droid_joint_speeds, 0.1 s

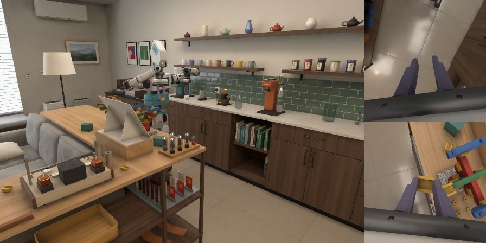R joints 99 66 -70 102 -104 107 62, 499 -424 290, 34 -22 -91, -54 -84 1, 33. L joints 111 38 -88 114 -69 97 -81, 372 130 238, 0 0 -100, -36 93 0, 32. Torso joints 407. Base. Camera 1806 -1900 661, -57 77 -28, 80 59 0

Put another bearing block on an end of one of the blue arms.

[0.00, 0.01, 0.00, 0.01, 0.00, 0.00, 0.00, 0.84, 0.00, 0.00, 0.00, 0.01, 0.00, 0.00, 0.01, 0.75, 0.000, 0.165, 0.007, 0.07]
